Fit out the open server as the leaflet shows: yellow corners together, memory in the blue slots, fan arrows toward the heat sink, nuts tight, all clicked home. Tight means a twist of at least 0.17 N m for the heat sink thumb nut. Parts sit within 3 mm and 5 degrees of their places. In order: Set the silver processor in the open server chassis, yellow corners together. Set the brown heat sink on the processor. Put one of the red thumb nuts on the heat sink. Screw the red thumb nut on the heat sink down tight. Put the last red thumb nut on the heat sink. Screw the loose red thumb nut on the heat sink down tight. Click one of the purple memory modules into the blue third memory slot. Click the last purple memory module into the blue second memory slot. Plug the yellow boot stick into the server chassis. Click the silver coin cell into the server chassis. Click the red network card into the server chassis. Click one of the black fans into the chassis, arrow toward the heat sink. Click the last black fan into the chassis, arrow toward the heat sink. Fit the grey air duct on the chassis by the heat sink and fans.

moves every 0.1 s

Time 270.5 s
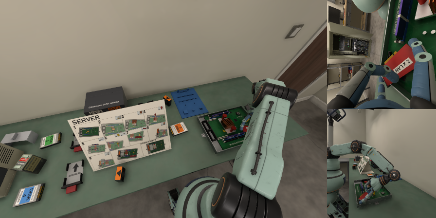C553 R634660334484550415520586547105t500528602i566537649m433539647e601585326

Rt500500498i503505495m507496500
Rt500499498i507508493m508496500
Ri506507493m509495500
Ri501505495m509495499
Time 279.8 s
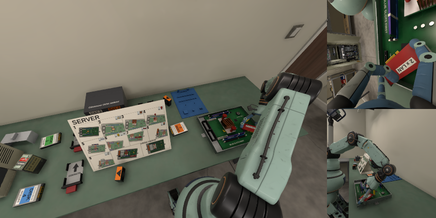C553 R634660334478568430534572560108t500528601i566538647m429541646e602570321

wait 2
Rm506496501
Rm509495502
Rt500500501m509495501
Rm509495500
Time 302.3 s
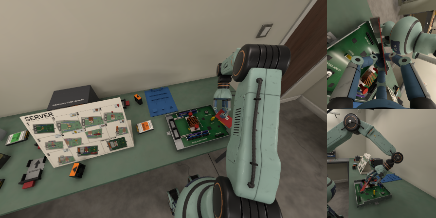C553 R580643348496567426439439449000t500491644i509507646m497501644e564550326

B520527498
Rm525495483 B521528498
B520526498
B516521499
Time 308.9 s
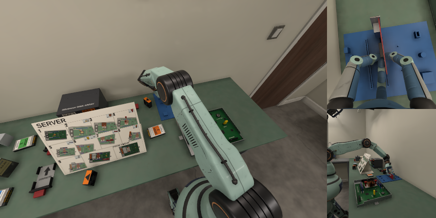C553 R510666402559580511472533410004t500489645i512509647m496502644e510573329

Rt500486501i509504499m482511501
Rt500491502i507503500m482511502
Rt500497501i503500500m492504501
Rm499501502
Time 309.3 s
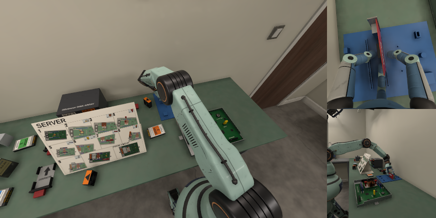C553 R510667402559580511472533410032t500477646i520512646m478513646e510573329

Rm502499501
R500499501
Ri500500501
R500500501
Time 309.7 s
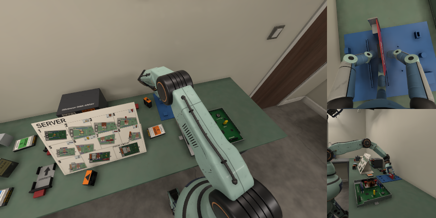C553 R510666402559580511472533410030t500478646i520512646m480512647e510573329

R500500501
R499499501
R499499501
hold
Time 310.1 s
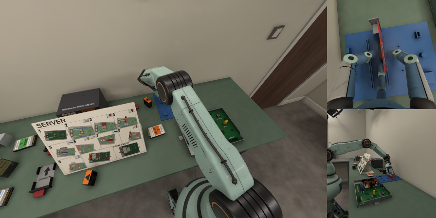C553 R510666402559580511472533410030t500478646i520512647m480512647e509574329

R500500501
hold
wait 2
R499493501
R497485502
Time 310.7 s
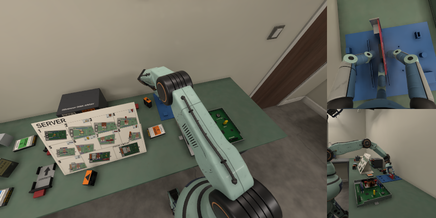C553 R510665403559580511472533410030t500478646i520512647m480512647e510574329

R496476502
R496471501500502500500
R499474502501509505500
R502483502502518511500
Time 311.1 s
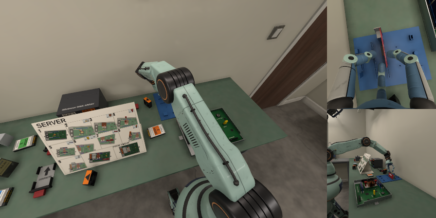C553 R509654404557581508466533412030t500478646i520512647m480512647e511569328

R506491502504525515500
R507496501507529517500
R507497501509531517500
R507498501511532517500
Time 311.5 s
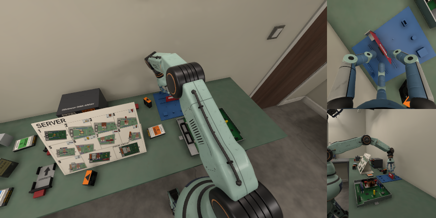C553 R510652404540592497431528433030t500478646i520512647m480512647e519565330

R507499500513531515500
R507499499514532513500
R505500499511533509500
R504501501507534506500
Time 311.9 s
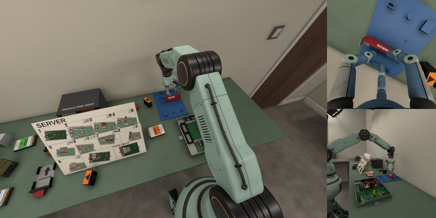C553 R513651404518598502403518485030t500478646i520512647m480512647e526555327

R503502502503535503500
R504501501500537502500
R504502501499537502500
R503502501500537503500
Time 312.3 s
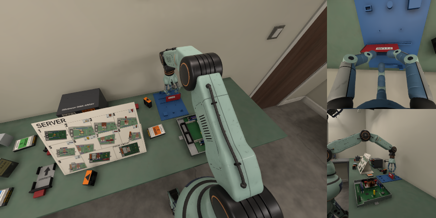C553 R514652404514599495409515538030t500478646i520512647m480512647e528559330

R503503500501537503500
R504503500501537502500
R504503501500537502500
R503503501501536502500
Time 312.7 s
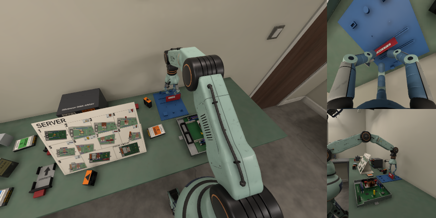C553 R515653404506599490442512581030t500478646i520512647m480512647e531561331

R503502500501530502500
R502501500501522501500
R501501500500511500500
R500501500500503500500
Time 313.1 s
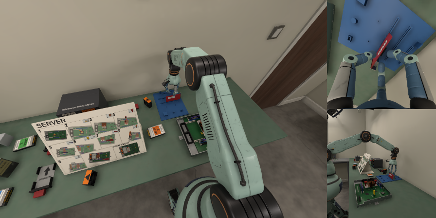C553 R516654405501599490472510596030t500478646i520512647m480512647e532560332

R500500500
hold
hold
hold
R499504499500500499500t500502499i496498498m504498498
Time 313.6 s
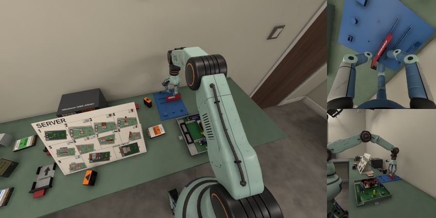C553 R516654404501599490472510596030t500478646i520512647m480512647e533560332

R498508498t500510496i486492493m513492493
R499508498500500499500t500503499i495497498m505497498
R500507498t500510496i487492493m513492494
R500506499t500497503i505503504m495503504
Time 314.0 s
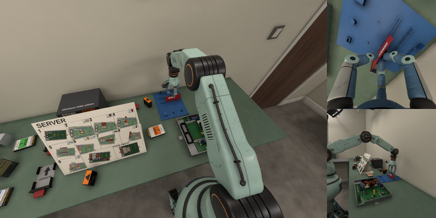C553 R516657404503599490473510596012t500484644i511506643m489506643e532561332

R500504500t500504499i495497498m504497498
R500502500t500494503i507504504m493504504
Rt500497502i505503503m495503503
Rt500496502
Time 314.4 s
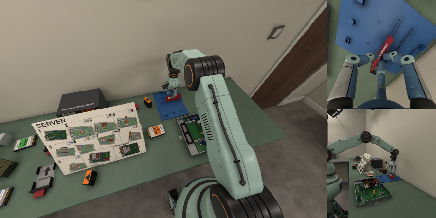C553 R516658404503599490473510596016t500482646i513507645m487507645e532562332

hold
Ri503502501
Rt500505500i497498501m504498500
hold
Rm505497500
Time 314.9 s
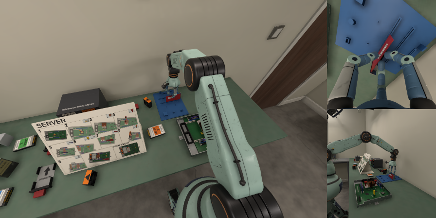C553 R516658404502599490473510596015t500485646i514508647m486508647e532561332

Rt500505500i495497500m505497500
Rt500505500i494497499m505497500
Rt500505500i494497500m505497500
Rt500505500i495498500m505497500
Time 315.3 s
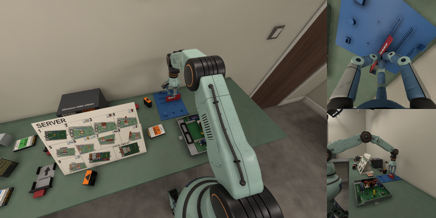C553 R516658404502599490473510596004t500490647i509505647m491505647e532561332

Rt500499500i495497500m505497500
Rt500508495i490494493m510494493
Rt500523485i473484476m527484476
Rt500535472i462478455m538478455
